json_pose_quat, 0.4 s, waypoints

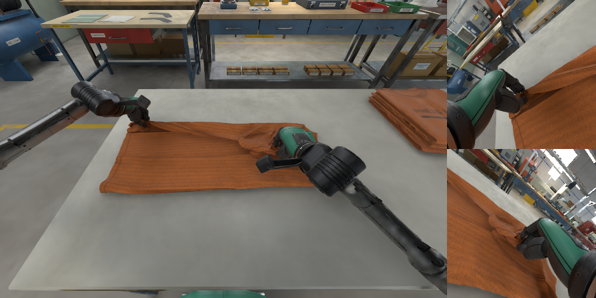R 501 -157 54, 36 1 -93, 93 -1 36, 0, tips 15 46 122, 23 58 126, 4 49 123, -13 56 123, -29 58 110. L 657 280 31, 14 -1 -99, -99 -1 -14, 1, tips 15 -40 123, 21 -57 126, 4 -55 125, -13 -56 123, -29 -58 111. Base. Head 0 36. Camera 177 0 421, 68 0 -74, 0 -100 0
{"right": {"position": [0.501, -0.157, 0.054], "rotation": [0.124, 0.698, 0.693, 0.133], "gripper": 0.000, "thumb": [0.015, 0.046, 0.122], "index": [0.023, 0.058, 0.126], "middle": [0.004, 0.049, 0.123], "ring": [-0.013, 0.056, 0.123], "little": [-0.029, 0.058, 0.110]}, "left": {"position": [0.657, 0.280, 0.031], "rotation": [0.048, -0.707, 0.703, -0.053], "gripper": 0.001, "thumb": [0.015, -0.040, 0.123], "index": [0.021, -0.057, 0.126], "middle": [0.004, -0.055, 0.125], "ring": [-0.013, -0.056, 0.123], "little": [-0.029, -0.058, 0.111]}, "base": [0.000, 0.000, 0.000], "head": [0.000, 0.620]}

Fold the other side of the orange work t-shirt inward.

{"right": {"position": [0.493, -0.160, 0.050], "rotation": [0.080, 0.705, 0.699, 0.088], "gripper": 0.044, "thumb": [0.015, 0.018, 0.125], "index": [0.020, 0.075, 0.125], "middle": [0.004, 0.075, 0.126], "ring": [-0.013, 0.075, 0.122], "little": [-0.028, 0.077, 0.109]}, "left": {"position": [0.651, 0.280, 0.030], "rotation": [0.010, -0.707, 0.707, -0.016], "gripper": 0.042, "thumb": [0.015, -0.019, 0.124], "index": [0.021, -0.076, 0.125], "middle": [0.004, -0.075, 0.126], "ring": [-0.012, -0.075, 0.122], "little": [-0.028, -0.077, 0.110]}, "head": [-0.002, 0.620]}
